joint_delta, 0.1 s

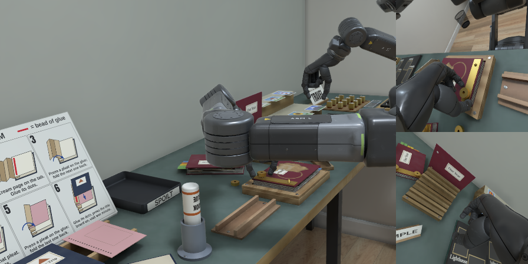R joints 108 77 -70 122 -100 86 -135, 455 -328 192, 0 0 -100, 100 -1 0, 20, tips 15 22 124, 15 71 125, 6 43 74, -10 40 66, -22 39 60. L joints 99 28 -88 85 126 -84 -80, 456 52 60, 0 -1 -100, 72 70 -1, 19, tips 16 -23 124, 15 -71 125, 6 -44 74, -10 -40 66, -22 -39 59. Torso joints 178. Base. Camera -94 1082 495, 57 -78 -26, -82 -57 -6

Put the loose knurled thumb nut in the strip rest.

R503499502501502503500499t500500500i500499500m500500500r500501500l500500500 L503454502450502411387501t500500500i500501500m500500500r500500500l500500500 T499
